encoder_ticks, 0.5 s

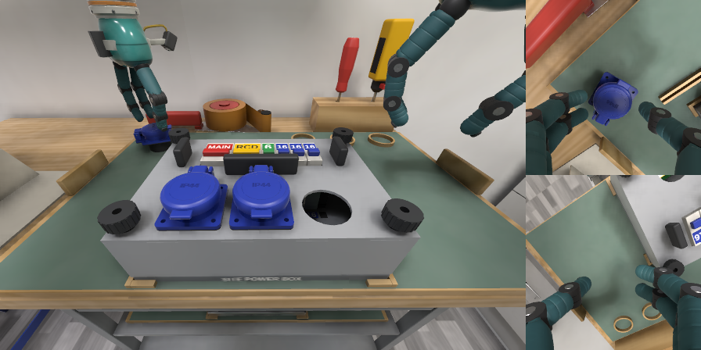R joints 101 70 -87 120 97 -76 7, 402 -187 140, 2 1 -100, 45 89 2, 49, tips 0 -33 145, 12 32 147, -12 32 146. L joints 110 50 -115 77 -64 61 -94, 561 209 78, 1 1 -100, -67 -74 -1, 56, tips 0 37 145, 12 -36 146, -12 -36 147. Torso joints 471. Base. Head 0 37. Camera 194 -1 216, 80 0 -60, 0 -100 0
3201,2848,1061,3414,3155,1180,2128,49,0,-33,145,12,32,147,-12,32,146,3303,2613,737,2920,1322,2747,979,56,0,37,145,12,-36,146,-12,-36,147,471,0,0,2048,2047,2470

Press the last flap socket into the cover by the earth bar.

3200,2850,1060,3412,3153,1178,2124,49,0,-33,145,12,32,147,-12,32,146,3288,2610,740,2912,1324,2743,966,52,0,33,145,12,-32,146,-12,-32,147,471,0,0,2048,2046,2469
